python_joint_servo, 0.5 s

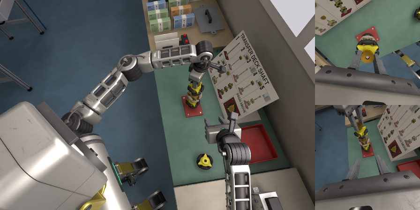R joints 70 30 -55 99 -100 66 -6, 517 4 282, 31 69 -65, 91 -41 0, 46. L joints 95 24 -84 54 -91 100 -33, 583 202 246, 0 1 -100, -89 -46 0, 35. Torso joints 404. Base. Camera 237 -134 958, 16 42 -89, 86 -50 -8
right.servo_j([1.224, 0.523, -0.968, 1.720, -1.744, 1.160, -0.108])
right.gripper.move(0.046)
left.servo_j([1.667, 0.421, -1.463, 0.943, -1.590, 1.747, -0.573])
left.gripper.move(0.035)
torso.move(0.404)
base.move(0.000, 0.000, 0.000)

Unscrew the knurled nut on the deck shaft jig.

right.servo_j([1.224, 0.525, -0.967, 1.722, -1.744, 1.160, -0.107])
left.servo_j([1.662, 0.426, -1.452, 0.951, -1.592, 1.751, 0.543])
left.gripper.move(0.025)
